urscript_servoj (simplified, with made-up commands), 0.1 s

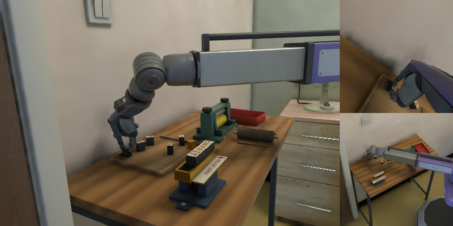R joints 8 90 234 -34 -73 54, 804 -206 33, -11 -6 -99, 51 -86 0, 3, tips 15 31 122, 16 63 122, 6 35 84, -9 31 76, -18 31 67. Torso joints 532. Base. Camera 915 475 285, -32 -92 -24, -94 34 -4
servoj([0.1477, 1.5745, 0.234, -0.5890, -1.2683, 0.9396])
rq_move(247)
set_thumb([0.015, 0.031, 0.122])
set_index([0.016, 0.063, 0.122])
set_middle([0.006, 0.035, 0.084])
set_ring([-0.009, 0.031, 0.076])
set_little([-0.018, 0.031, 0.067])
set_torso([0.532])
set_base([0.000, 0.000, 0.0000])

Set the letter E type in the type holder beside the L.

servoj([0.1465, 1.5976, 0.232, -0.5807, -1.2790, 0.9117])
rq_move(255)
set_thumb([0.017, 0.044, 0.118])
set_index([0.018, 0.051, 0.119])
set_middle([0.006, 0.033, 0.080])
set_ring([-0.009, 0.030, 0.072])
set_little([-0.016, 0.031, 0.063])
set_base([0.000, 0.000, 0.0003])
